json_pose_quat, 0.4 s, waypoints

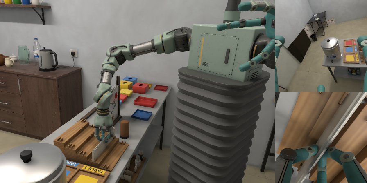R 439 -357 80, 0 0 -100, 50 -86 0, 3, tips 0 -14 146, 2 6 145, -7 6 142. L 422 211 656, 74 -61 -29, -59 -79 15, 142, tips 0 82 147, 71 -41 147, -71 -41 147. Base. Camera 957 450 694, -64 -69 -34, -75 66 4
{"right": {"position": [0.439, -0.357, 0.080], "rotation": [0.001, 0.965, 0.261, 0.002], "gripper": 0.003, "thumb": [0.000, -0.014, 0.146], "index": [0.002, 0.006, 0.145], "middle": [-0.007, 0.006, 0.142]}, "left": {"position": [0.422, 0.211, 0.656], "rotation": [0.246, 0.776, -0.210, 0.542], "gripper": 0.142, "thumb": [0.000, 0.082, 0.147], "index": [0.071, -0.041, 0.147], "middle": [-0.071, -0.041, 0.147]}, "base": [0.000, 0.000, 0.000]}

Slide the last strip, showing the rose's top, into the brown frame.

{"right": {"position": [0.439, -0.358, 0.087], "gripper": 0.047, "thumb": [0.000, 0.023, 0.117], "index": [-0.034, -0.020, 0.097], "middle": [0.027, -0.016, 0.104]}, "left": {"rotation": [0.245, 0.776, -0.210, 0.542]}}
